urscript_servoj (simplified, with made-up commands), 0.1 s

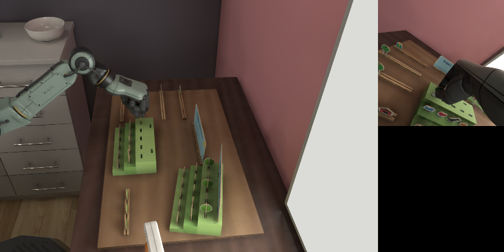R joints 29 5 116 -15 -79 21, 527 -294 102, 10 -8 -99, 60 -79 13, 0, tips 20 49 148, 22 65 150, 8 54 76, -13 51 67. Torso joints 719. Base. Camera -143 -947 797, 65 43 -63, 58 -82 3
servoj([0.5146, 0.0879, 2.0272, -0.2631, -1.3848, 0.3605])
rq_move(255)
set_thumb([0.020, 0.049, 0.148])
set_index([0.022, 0.065, 0.150])
set_middle([0.008, 0.054, 0.076])
set_ring([-0.013, 0.051, 0.067])
set_torso([0.719])
set_base([0.000, 0.000, 0.0000])

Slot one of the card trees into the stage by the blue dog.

servoj([0.5207, 0.0879, 2.0185, -0.2598, -1.3751, 0.3582])
set_thumb([0.023, 0.060, 0.144])
set_index([0.024, 0.054, 0.146])
set_middle([0.008, 0.053, 0.076])
set_base([0.000, 0.000, 0.0005])
